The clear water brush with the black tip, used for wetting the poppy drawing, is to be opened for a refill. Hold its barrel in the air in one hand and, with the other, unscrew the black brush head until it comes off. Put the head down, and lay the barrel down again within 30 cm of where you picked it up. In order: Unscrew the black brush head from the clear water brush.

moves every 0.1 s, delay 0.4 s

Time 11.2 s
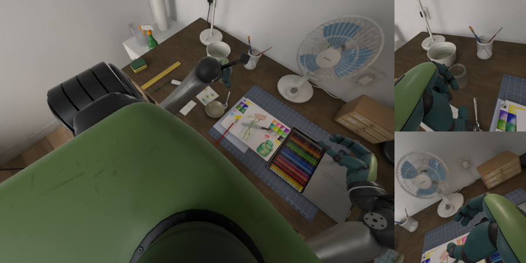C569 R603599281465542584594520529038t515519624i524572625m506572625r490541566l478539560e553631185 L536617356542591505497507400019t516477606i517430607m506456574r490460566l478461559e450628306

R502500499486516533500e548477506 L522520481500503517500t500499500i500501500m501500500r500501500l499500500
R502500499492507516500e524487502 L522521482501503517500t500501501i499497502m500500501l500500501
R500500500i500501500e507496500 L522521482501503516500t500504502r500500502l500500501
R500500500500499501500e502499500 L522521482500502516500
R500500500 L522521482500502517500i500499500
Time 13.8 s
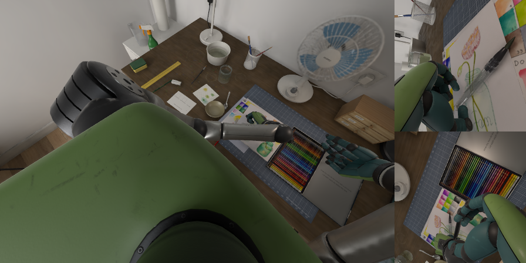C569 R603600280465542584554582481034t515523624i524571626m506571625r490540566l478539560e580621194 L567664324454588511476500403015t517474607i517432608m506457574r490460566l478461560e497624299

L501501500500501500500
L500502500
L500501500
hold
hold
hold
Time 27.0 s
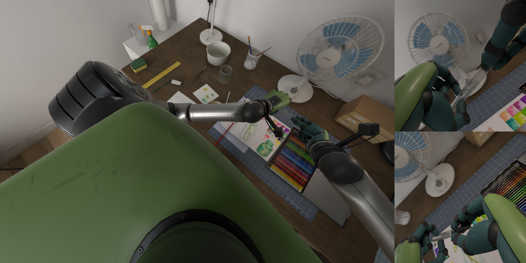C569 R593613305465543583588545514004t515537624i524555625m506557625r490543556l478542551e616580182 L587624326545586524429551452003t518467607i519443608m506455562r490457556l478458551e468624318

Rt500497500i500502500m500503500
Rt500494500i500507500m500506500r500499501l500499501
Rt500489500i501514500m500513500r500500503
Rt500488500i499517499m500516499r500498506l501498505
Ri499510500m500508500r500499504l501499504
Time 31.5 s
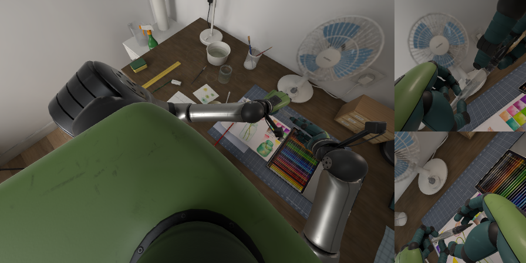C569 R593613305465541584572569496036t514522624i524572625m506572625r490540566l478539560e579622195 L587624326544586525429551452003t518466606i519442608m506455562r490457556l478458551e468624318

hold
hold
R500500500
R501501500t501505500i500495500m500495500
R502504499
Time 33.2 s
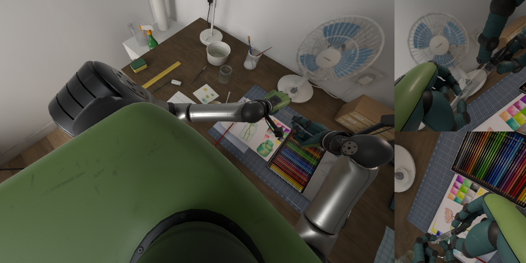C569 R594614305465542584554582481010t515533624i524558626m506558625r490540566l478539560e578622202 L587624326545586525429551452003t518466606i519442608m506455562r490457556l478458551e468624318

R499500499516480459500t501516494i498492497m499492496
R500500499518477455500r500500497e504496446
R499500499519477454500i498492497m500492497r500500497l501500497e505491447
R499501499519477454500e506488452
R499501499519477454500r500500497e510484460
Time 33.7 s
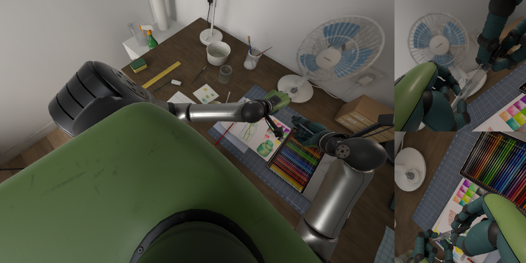C569 R593613305465542584576565498004t516537624i524555625m506556625r490540564l479539558e579622191 L587624326545586524429551452003t518466606i519443608m506455562r490457556l478458551e468624318

R500501499519477455500r500500497l500500498
R500501499519477455500
R501500499519477455500
R501500499519477455500r500501498l500501499
R501501499519477456500
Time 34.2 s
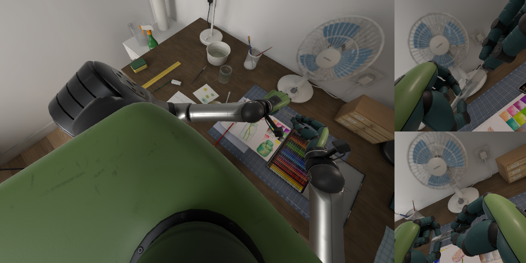C569 R593613305465543583587481546004t516537624i524555625m507556625r490540560l479539554e585615169 L587624326545586524429551452003t518466607i519443608m506455562r490457556l478458551e468624318

R501501500518477456500
R501500500518477455500m499492496r499501499l500501499e518490525
R501500500518477455500
R501500501518477455500
R501499501518477455500r500501499l500501499
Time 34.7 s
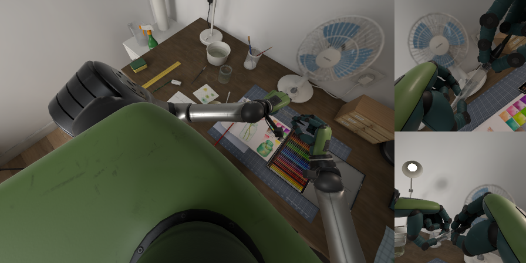C569 R593613304466542584516415550004t516537624i524555625m507556625r490541557l479540552e596606172 L587624326545586524429551452003t518466607i519443608m506455562r490457556l478458551e468624318

R501498501518477456500
R501498501518477455500
R500498501517477455500
R500498501517478455500
R500498501517478455500
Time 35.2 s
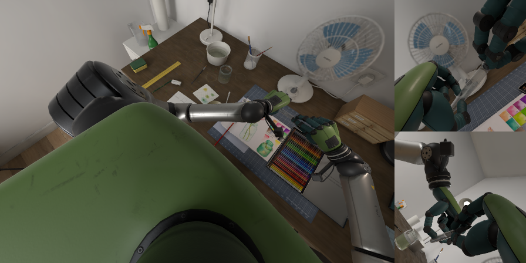C569 R593614304466542584430429507003t516537624i524555625m506556625r490542556l478541551e606599188 L587624326545586525429551452003t518466607i519443608m506455562r490457556l478458551e468624318

R500498501518477455500
R500498501518477455500
R500499500517478455500
R499499500518478455500
R499499500518478455500
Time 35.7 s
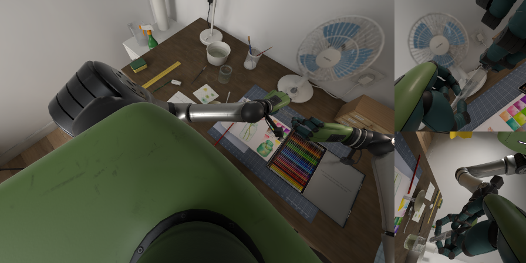C569 R594613305465542584410511458003t516537624i524555625m506556625r490542556l478542551e613587197 L587624326545586525429551452003t518466607i519442608m506455562r490457556l478458551e468624318

R500499500517478455500
R500499500517478455500
R499499500518478456500
R499500500519478455500
R500500500518479456500
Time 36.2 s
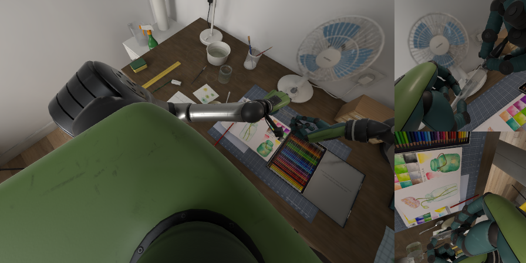C569 R593613305465542584476582449003t516537624i524555625m506556625r490542556l478542551e618578194 L587624326545586524429551452003t518466607i519442608m506455562r490457556l478458551e468623318

R500500499518478455500
R500501499518478455500
R500500498515483465500
R501499496508492483500
R501499496e500497494
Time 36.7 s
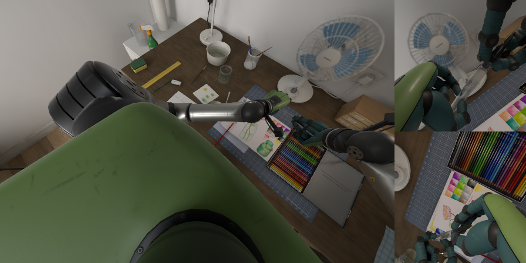C569 R593612305465543583563576488003t516537624i524555625m506556625r490542556l478542551e618577186 L587624326545586524429551452003t518466607i519442608m506455562r490457556l478458551e468624318

hold
hold
R501501499
Rt500513495r500501500
R503498494
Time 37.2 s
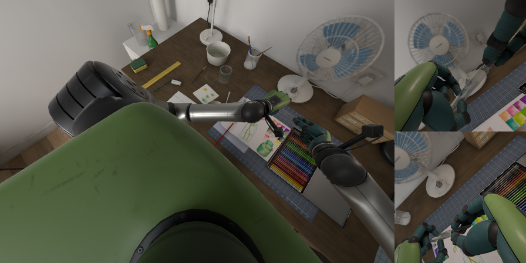C569 R593612303465542584588545515003t516537624i524555625m506556625r490542556l478542551e617578180 L587624326545586524429551452003t518466607i519443608m506455562r490457556l478458551e468624318

R506493485
R505494481499497497500
R499500484498491492500
R494506489498488489500
R493508492498487488500
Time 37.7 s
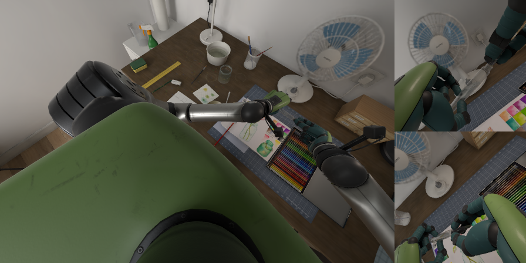C569 R594611301465542584588545514003t515537623i523555625m506556625r490543556l478542551e617576176 L587624326545586524429551452003t518466606i519443608m506455562r490457556l478458551e468624318

R492509493498487487500
R492509494498487487500
R491510494498487488500
R491509494498488488500
R491510493498487488500
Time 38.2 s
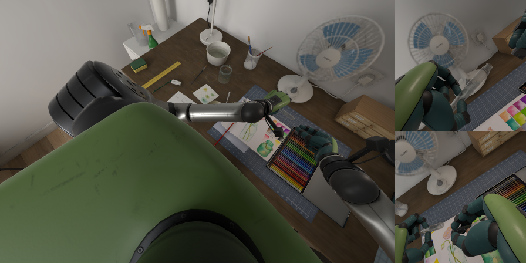C569 R592613294459551575591530529003t515537623i523554625m506556625r490543556l478542551e616573170 L587624326545586525429551452002t518466606i519443608m506455562r490457556l478458551e468624318

R492509494498487487500e497504495
R491509494498487487500e495508494
R490509494498487488500e496507495
R490509494498487488500e497505496
R491509494498488488500e497504497
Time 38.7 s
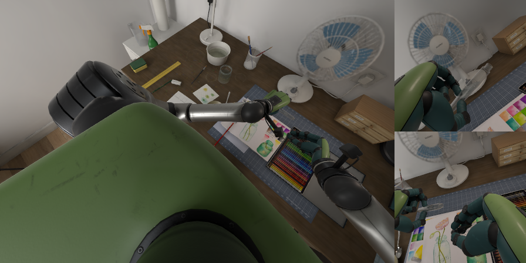C569 R587619290455564562586510551003t515537623i523554625m506556625r490543556l478542551e616572168 L587624326545586525429551452002t518466606i519443608m506455562r490457556l478458551e468624318

R490510493498487488500e498504497
R490510493498487488500e498503498
R490510494497488488500e499502499
R490510494497487487500e499502500
R490509494498487487500e500501500
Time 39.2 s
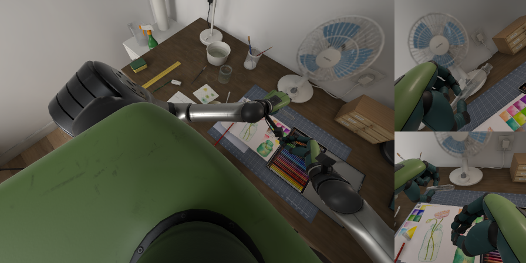C569 R582624286459577549571494570003t515537623i523554625m506556625r490543556l478542551e614575165 L587624326545586524429551452002t518466606i519443608m506455562r490457556l478458551e468624318

R490509493498487488500e500501500
R490509494498487488500e500502501
R490510494498487488500e499503502
R490510494498487488500e499503502
R490510493498488488500e499503502
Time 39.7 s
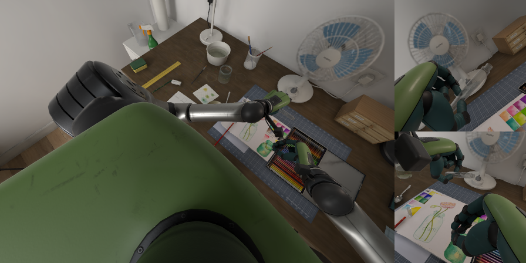C569 R577630282468587537549482585003t515537623i523554625m506556625r490543556l478542551e614576165 L587624326545586525429551452002t518466606i519443608m506455562r490457556l478458551e468624318

R490510493498488488500e499504502
R489510493497487488500e499505502
R489511493497487488500e499506503
R490512494497487488500e499506504
R492519495494489489500
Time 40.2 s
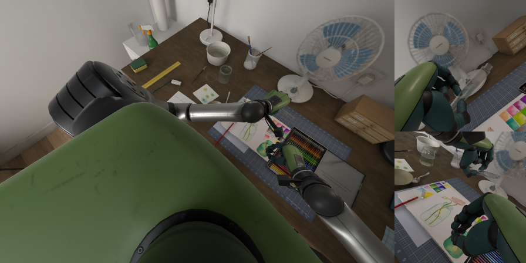C569 R572635278481594527522477595003t515537623i523554625m506556625r490543556l478542551e613578166 L587624326545586525429551452002t518466606i519443608m506455562r490457556l478458551e468624318

R494531498489492492500
R496535500486496495500
R499531501487499498500
R500522501491500500500
R500510501496500500500
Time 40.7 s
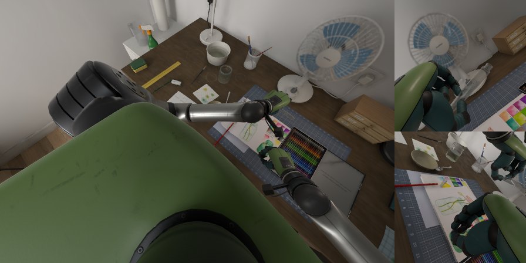C569 R568644274497599516495484599003t515537623i523554625m506556625r490543556l478542551e613582172 L587624326545586525429551452002t518466606i519443608m506455562r490457556l478458551e468624318

hold
hold
R500499500
hold
R500504500
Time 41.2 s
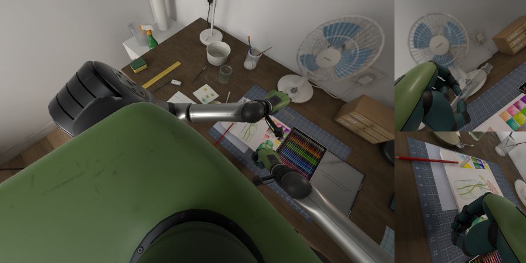C569 R567656274500600500493500600003t515537623i523554625m506556625r490543556l478542551e614584180 L587624326545586525429551452002t518466606i519443608m506455562r490457556l478458551e468624318

R500512500
R500516500
R500515500
R500512500
R500508500
R500504500
